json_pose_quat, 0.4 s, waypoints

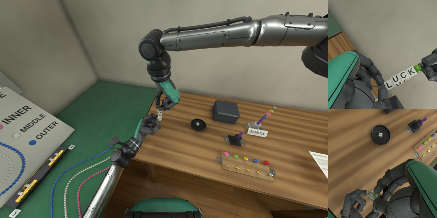R 452 15 978, -4 43 -90, 8 -90 -43, 0, tips 15 39 124, 24 60 125, 6 50 124, -10 43 56, -22 42 51. L 452 12 891, 26 -95 19, -97 -26 1, 0, tips 18 -37 106, 19 -55 108, 7 -45 63, -10 -43 56, -22 -42 51. Base. Head 0 38. Camera 148 0 1280, 69 0 -72, 0 -100 0
{"right": {"position": [0.452, 0.015, 0.978], "rotation": [0.219, -0.975, -0.042, 0.009], "gripper": 0.000, "thumb": [0.015, 0.039, 0.124], "index": [0.024, 0.060, 0.125], "middle": [0.006, 0.050, 0.124], "ring": [-0.010, 0.043, 0.056], "little": [-0.022, 0.042, 0.051]}, "left": {"position": [0.452, 0.012, 0.891], "rotation": [0.471, 0.506, -0.385, 0.611], "gripper": 0.000, "thumb": [0.018, -0.037, 0.106], "index": [0.019, -0.055, 0.108], "middle": [0.007, -0.045, 0.063], "ring": [-0.010, -0.043, 0.056], "little": [-0.022, -0.042, 0.051]}, "base": [0.000, 0.000, 0.000], "head": [0.001, 0.663]}

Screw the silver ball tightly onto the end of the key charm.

{"right": {"position": [0.453, 0.016, 0.978], "rotation": [0.219, -0.975, -0.048, 0.012], "gripper": 0.006, "thumb": [0.015, 0.036, 0.124], "index": [0.023, 0.062, 0.125], "middle": [0.005, 0.054, 0.125], "little": [-0.021, 0.041, 0.052]}, "left": {"position": [0.452, 0.012, 0.892], "thumb": [0.018, -0.042, 0.103], "index": [0.020, -0.049, 0.104], "ring": [-0.010, -0.043, 0.057], "little": [-0.021, -0.042, 0.051]}}
